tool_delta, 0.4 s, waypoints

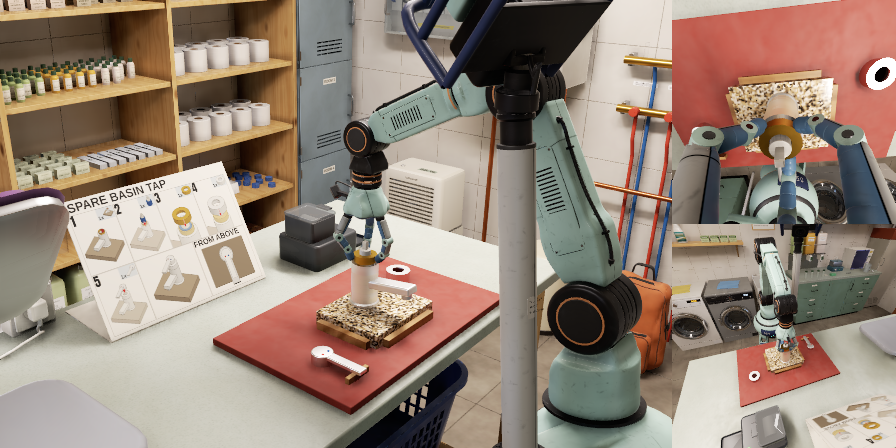R 67 614 1387, 0 100 -1, 97 0 26, 42, tips 0 -30 145, 24 7 144, -24 21 145. Base. Camera 773, 0 37 93, 100 -1 0

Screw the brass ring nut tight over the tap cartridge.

R495500484499500492521t500487501i514511502m488503501 B500500500
